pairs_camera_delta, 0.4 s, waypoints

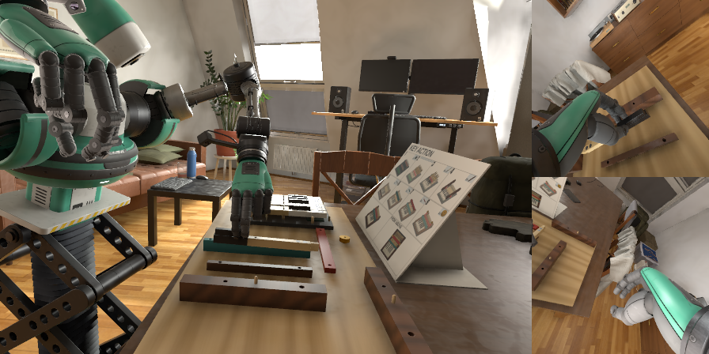R -194 -35 367, -4 98 20, 95 10 -29, 21, tips 15 29 125, 24 65 126, 7 65 126, -10 40 66, -21 39 60. L -47 103 676, -5 99 14, -3 -15 99, 7, tips 15 -37 124, 24 -58 125, 7 -59 125, -10 -40 59, -21 -41 54. Base. Camera 352, 5 -98 -20

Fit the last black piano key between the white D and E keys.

R: position x=+0 y=+0 z=+0 grip=+1 thumb thumb_x=+0 thumb_y=+0 thumb_z=+0 index index_x=+0 index_y=+0 index_z=+0 ring ring_x=+0 ring_y=+0 ring_z=-1 little little_x=-1 little_y=+0 little_z=+0 | L: position x=+22 y=-33 z=+58 rotation rx=+2.1 ry=-26.9 rz=-5.9 grip=-7 thumb thumb_x=+2 thumb_y=-16 thumb_z=-5 index index_x=-2 index_y=+9 index_z=-3 middle middle_x=-1 middle_y=+6 middle_z=-3 ring ring_x=+0 ring_y=-1 ring_z=-3 little little_x=+0 little_y=-1 little_z=-2 | base forward=+0 left=+0 turn_left=+0.0
